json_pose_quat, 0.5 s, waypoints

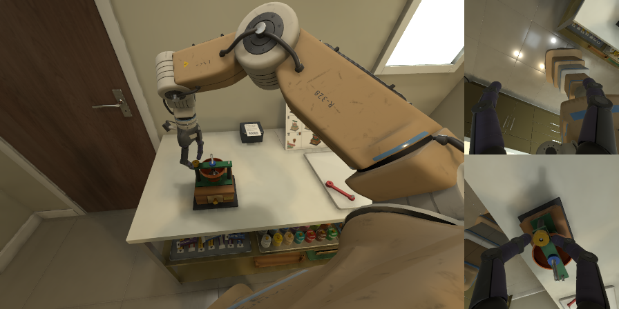R 499 -186 190, 0 0 -100, 54 -84 0, 31, tips 0 -24 146, 0 23 146. L 317 299 438, 0 0 -100, 0 -100 0, 126, tips 0 75 146, 0 -74 147. Base. Head -36 42. Camera 89 -48 592, 60 -44 -67, -58 -81 0
{"right": {"position": [0.499, -0.186, 0.190], "rotation": [0.002, 0.960, 0.280, 0.000], "gripper": 0.031, "thumb": [0.000, -0.024, 0.146], "index": [0.000, 0.023, 0.146]}, "left": {"position": [0.317, 0.299, 0.438], "rotation": [0.000, -1.000, 0.000, 0.001], "gripper": 0.126, "thumb": [0.000, 0.075, 0.146], "index": [0.000, -0.074, 0.147]}, "base": [0.000, 0.000, 0.000], "head": [-0.623, 0.729]}

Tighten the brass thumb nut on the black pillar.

{"right": {"position": [0.499, -0.185, 0.187], "rotation": [-0.001, 0.881, 0.474, 0.001], "thumb": [0.000, -0.023, 0.145]}, "left": {"rotation": [0.001, -1.000, 0.000, 0.001]}}
